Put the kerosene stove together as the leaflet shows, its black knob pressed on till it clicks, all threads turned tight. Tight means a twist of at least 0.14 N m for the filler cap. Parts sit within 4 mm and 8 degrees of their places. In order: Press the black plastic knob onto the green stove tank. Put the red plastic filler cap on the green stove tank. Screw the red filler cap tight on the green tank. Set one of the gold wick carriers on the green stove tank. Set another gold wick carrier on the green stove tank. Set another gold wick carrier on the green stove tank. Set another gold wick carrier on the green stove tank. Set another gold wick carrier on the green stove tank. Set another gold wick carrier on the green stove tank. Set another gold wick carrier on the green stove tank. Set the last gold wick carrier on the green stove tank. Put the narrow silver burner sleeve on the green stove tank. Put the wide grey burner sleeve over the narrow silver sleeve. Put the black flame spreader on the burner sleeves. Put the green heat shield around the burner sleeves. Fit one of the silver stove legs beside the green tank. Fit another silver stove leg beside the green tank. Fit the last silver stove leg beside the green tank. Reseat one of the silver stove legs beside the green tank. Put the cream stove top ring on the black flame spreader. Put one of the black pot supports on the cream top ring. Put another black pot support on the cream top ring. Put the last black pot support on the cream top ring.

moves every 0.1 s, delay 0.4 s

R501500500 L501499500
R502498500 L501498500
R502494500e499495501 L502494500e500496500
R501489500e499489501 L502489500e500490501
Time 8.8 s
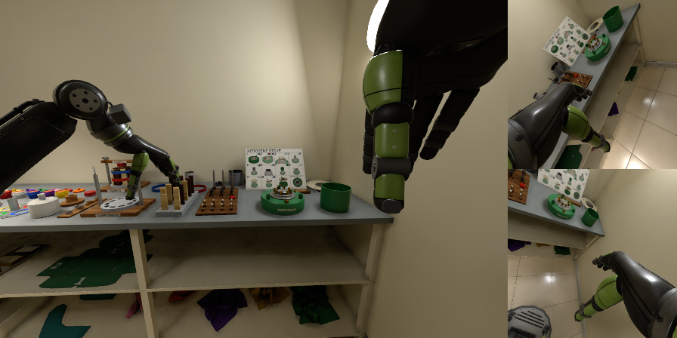C513 R527512293500600500552500585096t515488623i521606624m504606625r487607622l472604602e570494226 L437537358500600500448500415096t515512623i521394624m504394625r487393622l472396602e388539296 E532513

R501485500e499483501 L501484500e499486501
R502481500e499480501 L501480500e500482500
R502476500e498479501 L502475500e501477499
R502474500e496479501 L502473500e502474499
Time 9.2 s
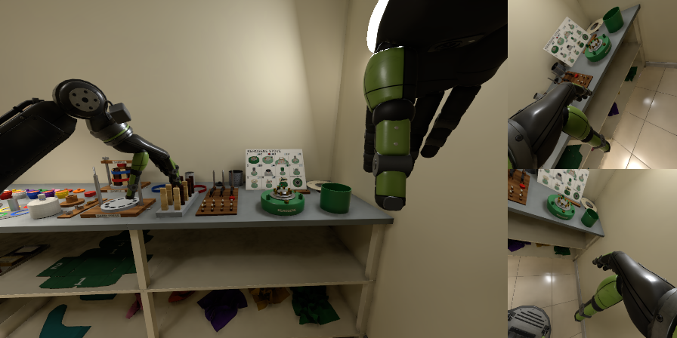C513 R527511293500600500552500585096t515488623i521606624m504606625r487607622l472604602e569494226 L437537358500600500448500415096t515512623i521394624m504394625r487393622l472396602e388539296 E532513

R501476500e497479501 L501476500e501477499
R501480500e499479501 L501479500e500481501
R501479500e499479501 L501478500e500480501
R502479500e499479501 L501479500e500480501
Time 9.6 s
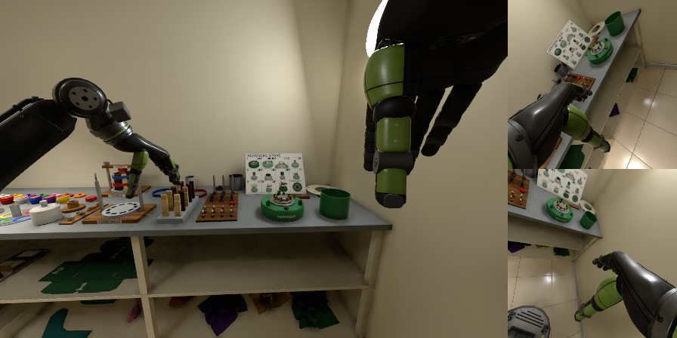C513 R527511293500600500552500585096t515488623i521606624m504606625r487607622l472604602e569495227 L437536358500600500448500415096t515512623i521394624m504394625r487393622l472396602e388539296 E532513

R502479500e499480501 L502479500e500481500
R502480500e499480501 L502480500e500482501
R501480500e498480501 L501479500e500481500
R501481500e499480500 L501480500e500482500
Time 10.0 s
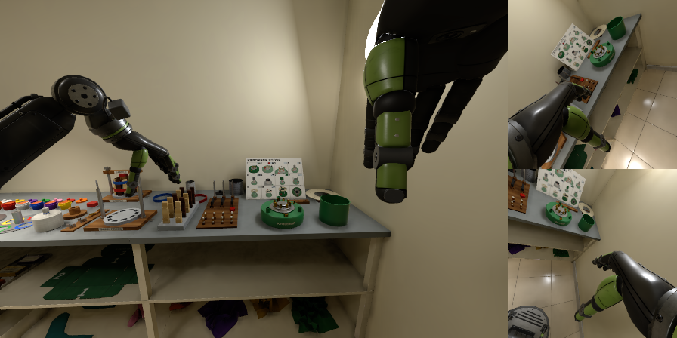C513 R527510293500600500552500585096t515488623i521606624m504606625r487607622l472604602e569495227 L437535358500600500448500415096t515512623i521394624m504394625r487393622l472396602e388539295 E532513

R501479499e499479500 L501478499e500480500
R501478499e499479501 L501478499e500480500
R502479499e499479501 L502478500e500480501
R502480500e499479501 L502479500e500481501
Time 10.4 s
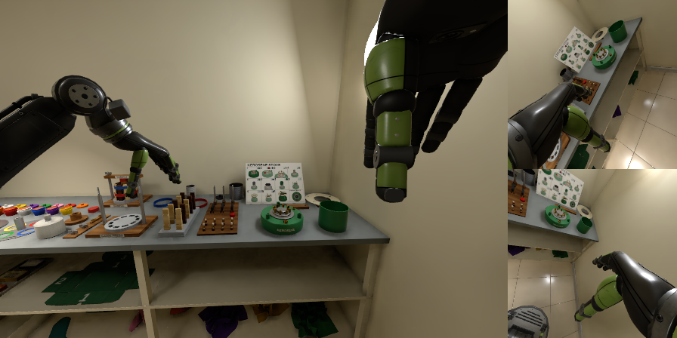C513 R527510293500600500552500585096t515488623i521606624m504606625r487607622l472604602e569494227 L437536358500600500448500415096t515512623i521394624m504394625r487393622l472396602e388537295 E532513

R501480500e499479501 L501480500e499482501
R501478500e498479501 L501478499e500480500
R501480499e499480501 L501479499e500481500
R501481499e499480501 L501480499e500482501
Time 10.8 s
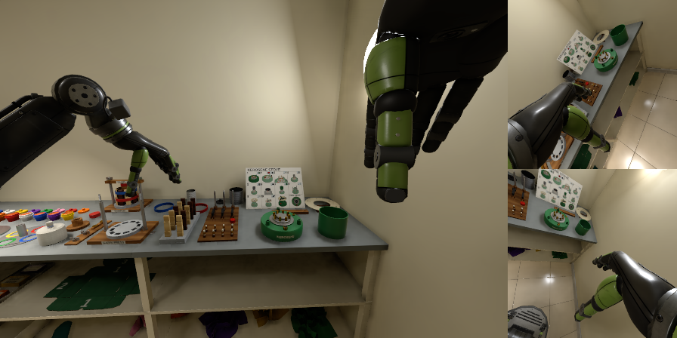C513 R527510293500600500552500585096t515488623i521606624m504606625r487607622l472604602e569495226 L437535358500600500448500415096t515512623i521394624m504394625r487393622l472396602e388538295 E532513

R501480499e499479501 L501479499e500481501
R501481499e500479500 L501480499e499482501
R501485499e502480500 L501485499e498487502
R502490499e501487500 L501491499e498493502
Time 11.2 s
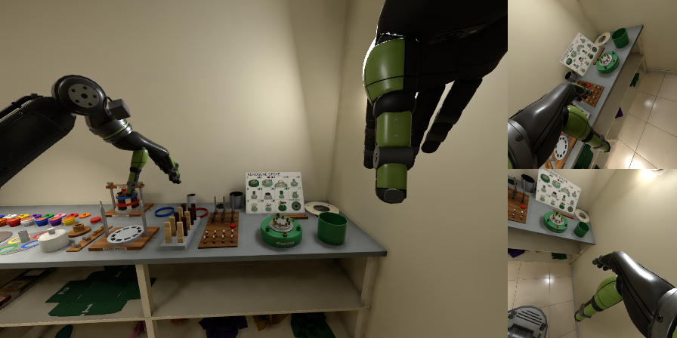C513 R527510293500600500552500585096t515488623i521606624m504606625r487607622l472604602e569493226 L437535358500600500448500415096t515512623i521394624m504394625r487393622l472396602e388537295 E532513

L501495500e500497502
hold
hold
hold
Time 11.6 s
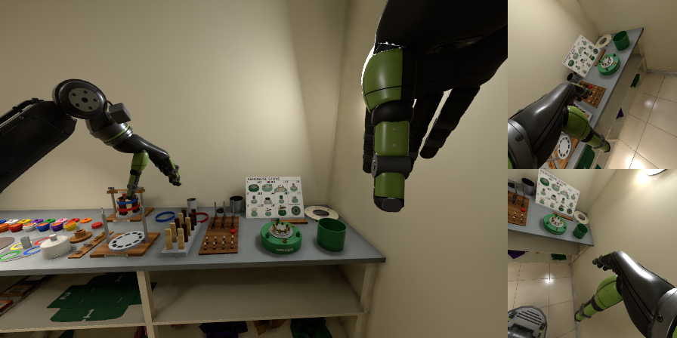C513 R527512293500600500552500585096t515488623i521606624m504606625r487607622l472604602e569495226 L437537358500600500448500415096t515512623i521394624m504394625r487393622l472396602e388540296 E532513

hold
R501500500500500501500
R501505503499499504500
R501511507497497508500
R501517510495497513500
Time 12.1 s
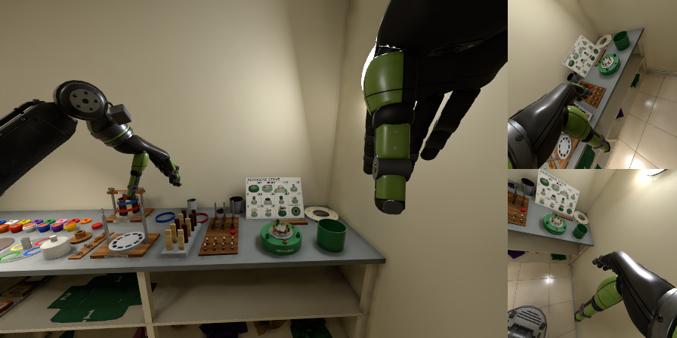C513 R527512293500600500552500585096t515488623i521606624m504606625r487607622l472604602e570494226 L437537358500600500448500415096t515512623i521394624m504394625r487393622l472396602e388539296 E532513

R501523513493496517500
R499528514492496521500
R498530514491497525500
R497531513489498528500
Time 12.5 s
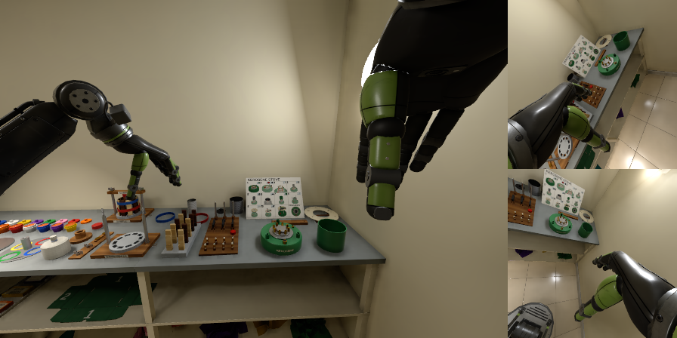C513 R527516296492600497549507587096t515488623i521606624m504606625r487607622l472604602e573495228 L437537358500600500448500415096t515512623i521394624m504394625r487393622l472396602e388539296 E532513

R496530510488499529500
R495528508487501530500
R496525507487503530500
R498522505487504529500
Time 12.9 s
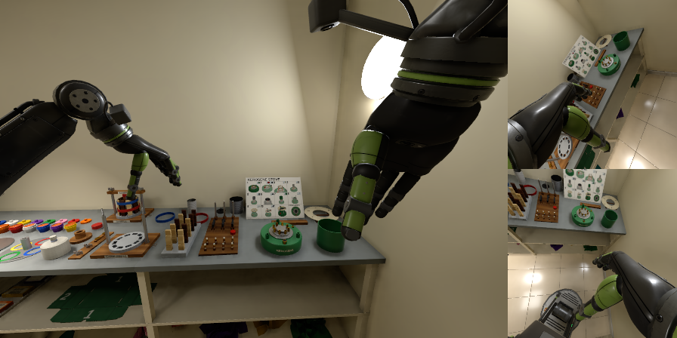C513 R524528301459590483538534586096t515488623i521606624m504606625r487607622l472604602e585504236 L437537358500600500448500415096t515512623i521394624m504394625r487393622l472396602e387539296 E532513

R499519504487505527500
R501516503487505524500
R502513502488505521500
R502510502490505518500e514533503
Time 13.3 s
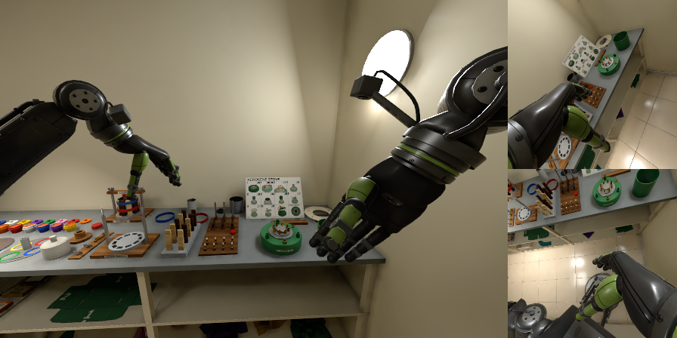C513 R521539305424558469517563576096t515488623i521606624m504606625r487607622l472604602e599521244 L437537358500600500448500415096t515512623i521394624m504394625r487393622l472396602e387539296 E532513

R502506502493504513500
R502504501495503508500
R501501499497501504500
R501500498
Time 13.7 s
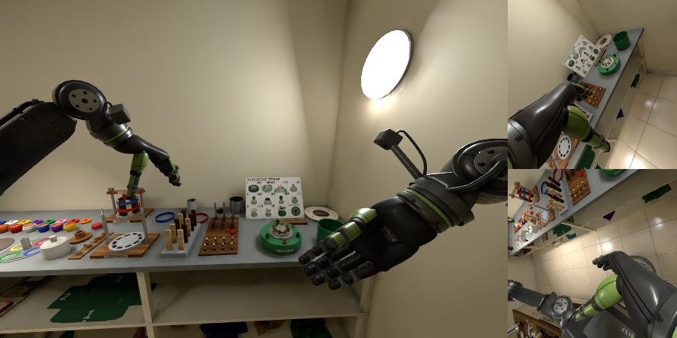C513 R520544307407521468497579561096t515488623i521606624m504606625r487607622l472604602e608537246 L436537358500600500448500415096t515512623i521394624m504394625r487393622l472396602e387539296 E532513

hold
hold
hold
hold
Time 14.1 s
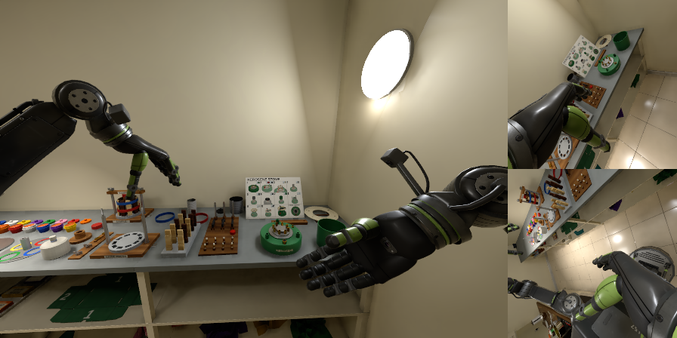C513 R520546308405509471490582556096t515488623i521606624m504606625r487607622l472604602e611545247 L436537358500600500448500415096t515512623i521394624m504394625r487393622l472396602e387539296 E532513

R501498498
R501497497
hold
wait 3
R501502497498501504500
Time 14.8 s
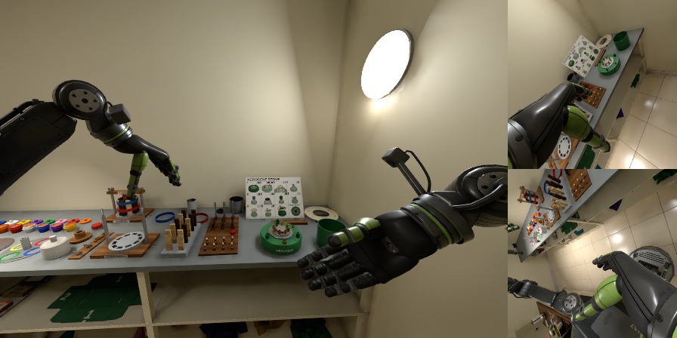C513 R521545307405509470490582556096t515488623i521606624m504606625r487607622l472604602e612545246 L436537358500600500448500415096t515512623i521394624m504394625r487393622l472396602e387539296 E532513

R503506496493501510500e506510496
R506509497488502516500e509514492
R509512499484505522500e512519488
R513515502481508525500e513524486
R516516505481510525500e512524485
R517516506482510521500e510522486
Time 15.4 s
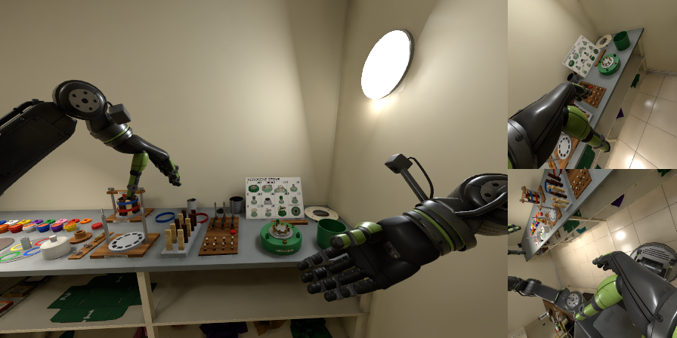C513 R521546307404500471485584552096t515488623i521606624m504606625r487607622l472604602e613547245 L437537358500600500448500415096t515512623i521394624m504394625r487393622l472396602e387539296 E532513

R515514506485509516500e507517489
R510509504490506510500e504509493
R504504501496503504500e502503496 L500499498
hold
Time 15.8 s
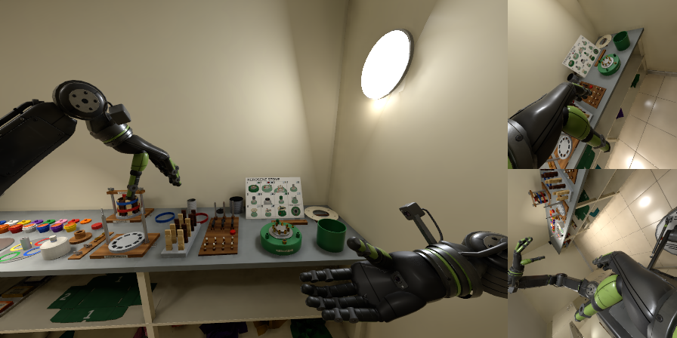C513 R526551309409461487459585532096t515488623i521606624m504606625r487607622l472604602e618556239 L436537358500600500448500415096t515512623i521394624m504394625r487393622l472396602e387539296 E532513

R500499499500500500500
hold
hold
R502500498499500501500
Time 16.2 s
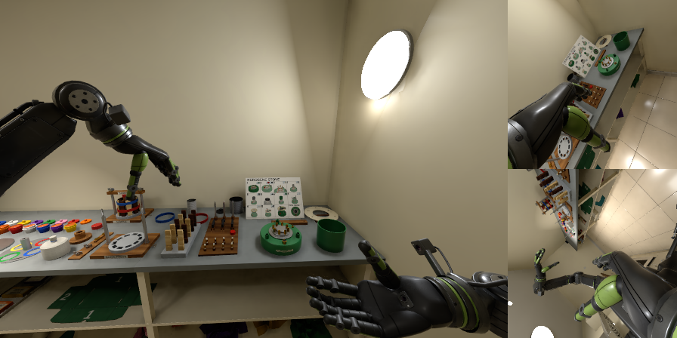C513 R531555312416446503448582523096t515488623i521606624m504606625r487607622l472604602e620562236 L436538358500600500448500415096t515512623i521394624m504394625r487393622l472396602e387540296 E532513

R505503498497502504500
R509508499493504509500
R514513499488505513500
R519517499485507516500e505533483
